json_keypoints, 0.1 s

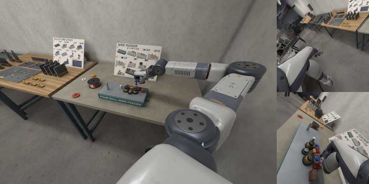R 443 -533 103, 25 0 -97, 97 -2 25, 0, tips 21 44 81, 17 50 125, 6 44 74, -10 40 67, -22 39 59. L 515 366 574, 0 0 -100, -100 0 0, 96, tips 15 12 123, 21 -106 124, 4 -106 125, -13 -107 122, -28 -104 102. Base. Head -55 40. Camera 100 -70 505, 45 -63 -64, -81 -58 0
{"right": {"points": [412.4, -532.8, 218.8, 433.1, -532.6, 100.2, 452.4, -533.0, 105.3], "thumb": [21.2, 44.0, 80.5], "index": [16.9, 49.6, 125.1], "middle": [6.0, 43.7, 74.2], "ring": [-9.9, 40.1, 66.5], "little": [-22.1, 39.2, 59.4]}, "left": {"points": [514.9, 365.9, 694.4, 456.9, 365.9, 574.4, 572.9, 365.9, 574.4], "thumb": [15.0, 12.0, 123.1], "index": [21.1, -105.7, 124.2], "middle": [4.0, -106.2, 125.3], "ring": [-12.5, -106.9, 121.5], "little": [-28.1, -104.4, 102.2]}, "base": [0.0, 0.0, 0.000], "head": [-0.951, 0.691]}

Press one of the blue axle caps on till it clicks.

{"right": {"points": [452.4, -519.1, 232.5, 469.9, -519.7, 113.3, 489.4, -519.9, 117.9], "thumb": [21.5, 43.9, 80.6], "index": [16.6, 49.4, 125.0], "middle": [5.8, 43.1, 74.2], "ring": [-10.3, 39.7, 66.1], "little": [-22.1, 39.2, 59.3]}, "left": {"points": [514.8, 366.5, 694.2, 456.7, 366.4, 574.2, 572.7, 366.5, 574.2]}, "base": [-0.1, 0.1, 0.000], "head": [-0.950, 0.690]}
